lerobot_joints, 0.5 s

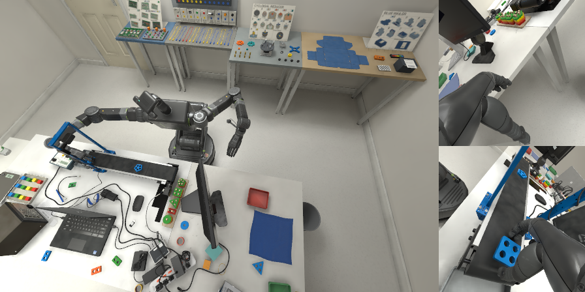R joints -33 101 62 64 130 -100 -86, 464 -542 92, 0 0 -100, 23 97 0, 64, tips 15 7 124, 24 86 125, 7 86 125, -10 40 66, -21 39 59. L joints 105 140 -73 127 124 -69 -39, 247 471 73, 1 0 -100, -91 42 0, 96, tips 15 12 123, 21 -106 124, 4 -106 125, -13 -107 122, -28 -104 102. Torso joints 83. Base. Camera 810 489 1163, -46 -9 -88, -13 99 -3
{"right_j1.pos": -33.3, "right_j2.pos": 101.0, "right_j3.pos": 61.8, "right_j4.pos": 63.6, "right_j5.pos": 129.8, "right_j6.pos": -100.4, "right_j7.pos": -86.5, "right_grip.pos": 67, "right_thumb_x.pos": 15.1, "right_thumb_y.pos": 7.2, "right_thumb_z.pos": 124.4, "right_index_x.pos": 24.2, "right_index_y.pos": 86.2, "right_index_z.pos": 125.4, "right_middle_x.pos": 6.6, "right_middle_y.pos": 86.5, "right_middle_z.pos": 125.3, "right_ring_x.pos": -9.9, "right_ring_y.pos": 40.2, "right_ring_z.pos": 66.3, "right_little_x.pos": -21.1, "right_little_y.pos": 39.3, "right_little_z.pos": 59.2, "left_j1.pos": 105.3, "left_j2.pos": 139.8, "left_j3.pos": -73.4, "left_j4.pos": 126.7, "left_j5.pos": 123.8, "left_j6.pos": -69.0, "left_j7.pos": -39.4, "left_grip.pos": 100, "left_thumb_x.pos": 15.0, "left_thumb_y.pos": 12.0, "left_thumb_z.pos": 123.1, "left_index_x.pos": 21.1, "left_index_y.pos": -105.7, "left_index_z.pos": 124.2, "left_middle_x.pos": 4.0, "left_middle_y.pos": -106.2, "left_middle_z.pos": 125.3, "left_ring_x.pos": -12.5, "left_ring_y.pos": -106.9, "left_ring_z.pos": 121.5, "left_little_x.pos": -28.1, "left_little_y.pos": -104.4, "left_little_z.pos": 102.2, "t1.pos": 83.0, "forward.pos": 0.0, "left.pos": 0.0, "turn_left.pos": 0.0}

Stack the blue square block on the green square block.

{"right_j1.pos": -33.5, "right_j2.pos": 101.1, "right_j3.pos": 61.6, "right_j4.pos": 63.5, "right_j5.pos": 129.9, "right_j6.pos": -100.2, "right_j7.pos": -86.8, "right_grip.pos": 53, "right_thumb_x.pos": 15.1, "right_thumb_y.pos": 16.2, "right_thumb_z.pos": 124.4, "right_index_x.pos": 24.2, "right_index_y.pos": 78.2, "right_index_z.pos": 125.4, "right_middle_x.pos": 6.6, "right_middle_y.pos": 78.6, "right_middle_z.pos": 125.3, "right_ring_x.pos": -9.9, "right_ring_y.pos": 40.0, "right_ring_z.pos": 65.9, "right_little_x.pos": -20.8, "right_little_y.pos": 39.4, "right_little_z.pos": 59.3, "left_j1.pos": 105.3, "left_j2.pos": 139.8, "left_j3.pos": -73.4, "left_j4.pos": 126.7, "left_j5.pos": 123.7, "left_j6.pos": -68.9, "left_j7.pos": -39.4, "left_grip.pos": 100, "left_thumb_x.pos": 15.0, "left_thumb_y.pos": 12.0, "left_thumb_z.pos": 123.1, "left_index_x.pos": 21.1, "left_index_y.pos": -105.7, "left_index_z.pos": 124.2, "left_middle_x.pos": 4.0, "left_middle_y.pos": -106.2, "left_middle_z.pos": 125.3, "left_ring_x.pos": -12.5, "left_ring_y.pos": -106.9, "left_ring_z.pos": 121.5, "left_little_x.pos": -28.1, "left_little_y.pos": -104.4, "left_little_z.pos": 102.2, "t1.pos": 83.0, "forward.pos": 0.0, "left.pos": 0.0, "turn_left.pos": 0.0}
